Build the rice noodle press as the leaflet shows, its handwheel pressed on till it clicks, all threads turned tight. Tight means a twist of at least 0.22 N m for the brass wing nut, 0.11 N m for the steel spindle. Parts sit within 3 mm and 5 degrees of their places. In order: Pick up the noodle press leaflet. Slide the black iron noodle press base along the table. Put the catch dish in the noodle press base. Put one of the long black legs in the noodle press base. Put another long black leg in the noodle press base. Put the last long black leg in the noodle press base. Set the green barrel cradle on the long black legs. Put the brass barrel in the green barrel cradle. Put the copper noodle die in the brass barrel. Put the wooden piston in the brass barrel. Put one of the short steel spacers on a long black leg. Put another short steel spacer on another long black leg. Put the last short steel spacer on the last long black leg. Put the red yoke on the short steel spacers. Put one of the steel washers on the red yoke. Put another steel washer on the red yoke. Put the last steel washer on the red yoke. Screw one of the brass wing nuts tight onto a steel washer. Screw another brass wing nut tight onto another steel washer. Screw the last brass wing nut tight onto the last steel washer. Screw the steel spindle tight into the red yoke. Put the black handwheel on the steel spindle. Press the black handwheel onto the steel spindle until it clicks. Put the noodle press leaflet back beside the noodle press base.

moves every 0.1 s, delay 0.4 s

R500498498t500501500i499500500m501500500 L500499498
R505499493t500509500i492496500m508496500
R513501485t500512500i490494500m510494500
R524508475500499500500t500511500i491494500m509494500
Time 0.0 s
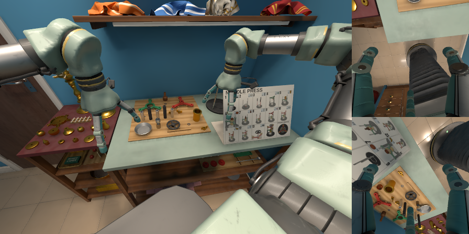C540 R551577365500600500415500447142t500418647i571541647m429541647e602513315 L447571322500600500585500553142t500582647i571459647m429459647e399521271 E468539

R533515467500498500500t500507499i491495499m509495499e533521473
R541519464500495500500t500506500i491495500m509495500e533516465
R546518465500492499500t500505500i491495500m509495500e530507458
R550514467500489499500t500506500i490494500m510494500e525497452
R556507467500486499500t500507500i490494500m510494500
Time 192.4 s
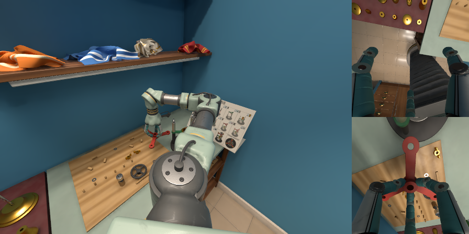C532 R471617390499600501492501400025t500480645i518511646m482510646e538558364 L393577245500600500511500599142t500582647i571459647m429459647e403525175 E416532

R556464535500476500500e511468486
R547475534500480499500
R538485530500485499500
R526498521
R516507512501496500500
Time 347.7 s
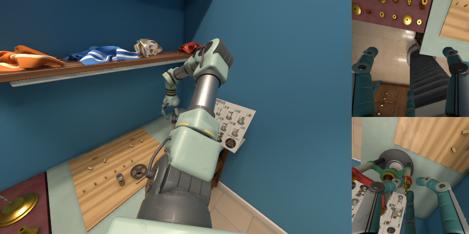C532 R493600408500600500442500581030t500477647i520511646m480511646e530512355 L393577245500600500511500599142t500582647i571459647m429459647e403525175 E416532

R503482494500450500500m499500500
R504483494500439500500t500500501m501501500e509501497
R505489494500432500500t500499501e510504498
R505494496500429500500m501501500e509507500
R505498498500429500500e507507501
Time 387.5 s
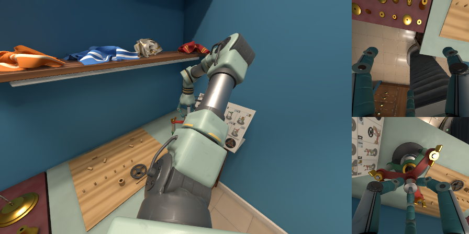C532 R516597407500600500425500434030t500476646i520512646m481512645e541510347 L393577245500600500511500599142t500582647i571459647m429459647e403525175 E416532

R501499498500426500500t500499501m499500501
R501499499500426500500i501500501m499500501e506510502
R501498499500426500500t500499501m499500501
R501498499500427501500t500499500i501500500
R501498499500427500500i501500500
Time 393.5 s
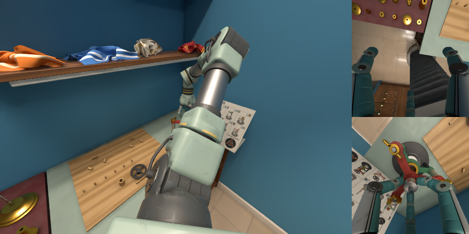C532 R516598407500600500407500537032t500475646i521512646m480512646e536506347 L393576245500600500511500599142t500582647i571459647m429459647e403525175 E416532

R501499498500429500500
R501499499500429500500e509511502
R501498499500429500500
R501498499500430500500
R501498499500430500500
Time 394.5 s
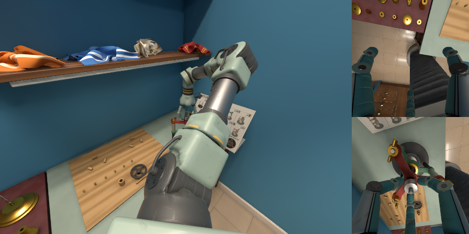C532 R516598407500600500511500401036t500474646i522513646m477513646e545514348 L393577245500600500511500599142t500582647i571459647m429459647e403525175 E416532

R501498499500429500500
R501499499500430501500
R501499499500430501500
R501499499500430501500e503507502
R501498499500429500500
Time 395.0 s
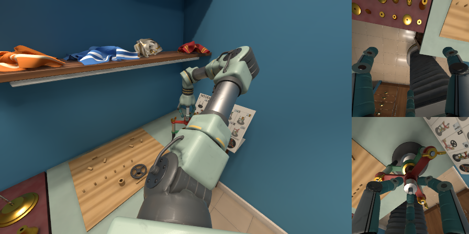C532 R516598407500600500591500458036t500474646i522513646m477513646e547517348 L393577245500600500511500599142t500582647i571459647m429459647e403525175 E416532

R501498498500431500500
R501498499500441500500
R501499499500456500500t500504500i497499500m502499500
R501499499500480500500i497498500m503498500
R501499499500504500500t500504500
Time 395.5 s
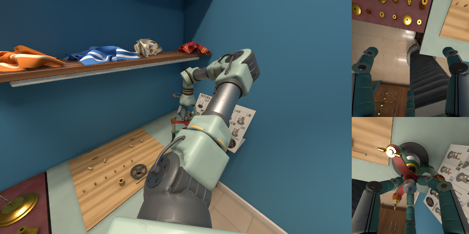C532 R516598407500600500583500556036t500474646i522513646m477513646e549519348 L393577245500600500511500599142t500582647i571459647m429459647e403525175 E416532

R501498499501531500500i497498500m503498500e500502501
R501498499501552500500t500499500i497498501m503498501
R501499499501565500500t500501500i500500501m501499501
R501499499500569500500t500507497i493496496m507496496
R501499498500570500500t500514494i485492491m515491491
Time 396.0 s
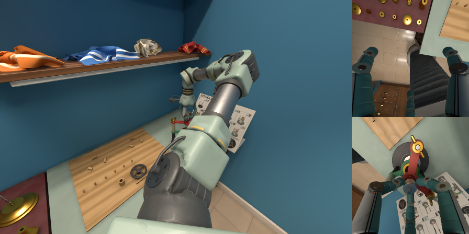C532 R516598407500600500542500591030t500478647i520511646m480512646e549519348 L393577245500600500511500599142t500582647i571459647m429459647e403525175 E416532

R501499498500570500500t500515493i483491490m517489490e497499502
R501498498500571500500t500516493i483490490m518488489
R501498499500571500500t500516493i482489490m518487489
R501498499501571500500
R500498499501570500500
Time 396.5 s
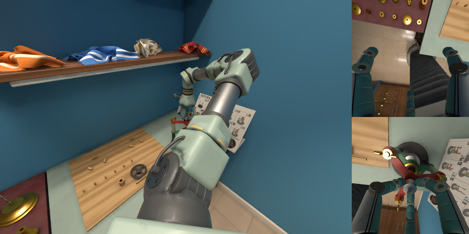C532 R516599407500600500596500528025t500479646i517510645m482511646e548518348 L393577245500600500511500599142t500582647i571459647m429459647e403525175 E416532

R500498499501570500500e495497501
R500498499500570500500
R500498499500571500500
R500498499500571500500
R500498499501571500500
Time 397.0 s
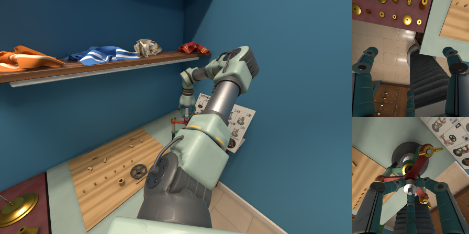C532 R516599407500600500574500432024t500480646i516510645m483512646e547516348 L393577245500600500511500599142t500582647i571459647m429459647e403525175 E416532

R500498499501570500500e493495501
R500498500501570501500
R500498500500570501500i481490489m517486489
R501498500500571501500
R501498500500571500500
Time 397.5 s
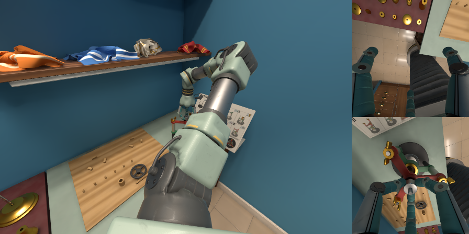C532 R516599407501600500480500402024t500480646i517510646m483512646e544513348 L393577245500600500511500599142t500582647i571459647m429459647e403525175 E416532

R500498500500571500500e488491501
R501498500500570500500
R501498500501570500500
R501498500501570500500
R501498500501571500500e483491502
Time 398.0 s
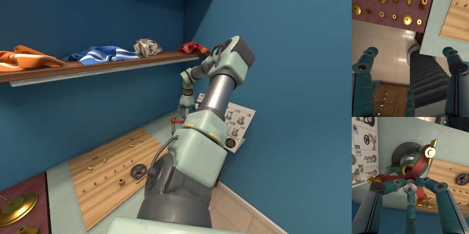C532 R515599407500600500406500466024t500480646i517510646m483512646e541510348 L393576245500600500511500599142t500582647i571459647m429459647e403525176 E416532

R501498500500569500500
R501498500500559500500
R501498500500545500500
R501498500501527500500
hold
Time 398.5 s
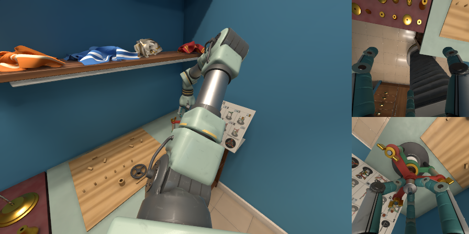C532 R515599407500600500422500562024t500480646i517510645m483511646e535506348 L393577245500600500511500599142t500582647i571459647m429459647e403525176 E416532

R502497499
hold
hold
R502497499500494500500t500513494i486493493m513490493
R502497499500486500500t500504498i495498498m504496498
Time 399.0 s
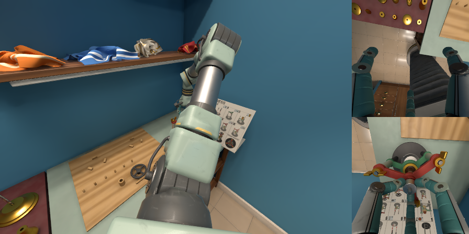C532 R515599407500600500473500596024t500480646i516509645m483511646e530503348 L393577245500600500511500599142t500582647i571459647m429459647e403525176 E416532

R502497499500467500500t500499500i501500500m499500500
R502498499500448500500t500498500i502501500m499501500
R502498499500434500500t500497500i503501500m498502500
R501499499500429500500m498502500
R501499499500429500500
R500499498500429500500
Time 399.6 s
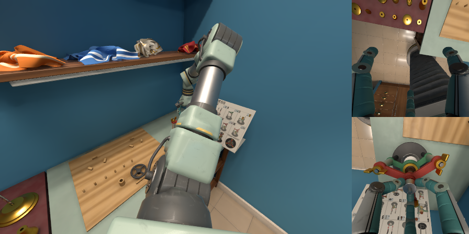C532 R516599407500600500460500592026t500478646i517510646m482511646e531504348 L393577245500600500511500599142t500582647i571459647m429459647e403525175 E416532

R500498498500429500500e515513501
R500498498500429500500
R501498499500429500500
R501499499500429500500t500499500i501501500m499500500
R501499499500429500500i502501500m498500500
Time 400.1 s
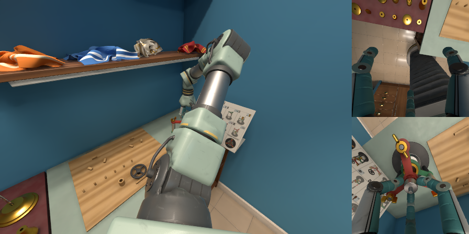C532 R516599407500600500401500517032t500475646i520512646m479513646e537507348 L393577245500600500511500599142t500582647i571459647m429459647e403525175 E416532

R501499499500429500500t500499500
R501498499500429500500
R501498499500429500500e508511502
R501498498500429500500
R501499498500429500500
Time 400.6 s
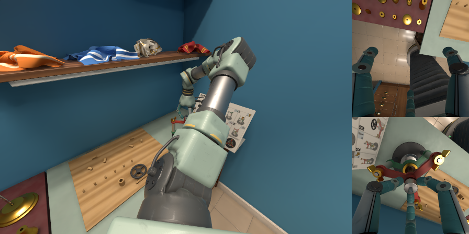C532 R515599407500600500435500424034t500475646i521512646m479513646e543512348 L393577245500600500511500599142t500582647i571459647m429459647e403525175 E416532

R501499498500429500500
R501499499500429500500
R501498499500428500500
R501498499500428500500
R501498499500429500500e504508502
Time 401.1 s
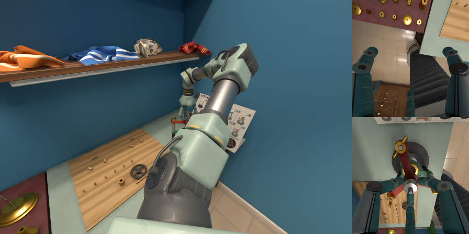C532 R516599407500600500532500405036t500474646i522513646m478513646e546515348 L393577245500600500511500599142t500582647i571459647m429459647e403525175 E416532

R501499499500429500500
R501499499500429500500
R501499499500429500500
R501498499500429500500
R500498498500431500500
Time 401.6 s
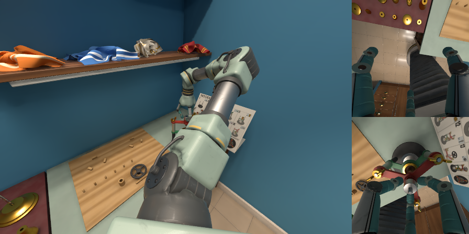C532 R516599407500600500598500480036t500474646i522513646m477513646e548517348 L393577245500600500511500599142t500582647i571459647m429459647e403525175 E416532

R501498498500441500500e502506502
R501499498500455500500t500504500i498499500m503498500
R501499499500480500500i497498500
R501499499500503500500t500505500m504498500
R501498499500532500500t500504500i497498500m504498500
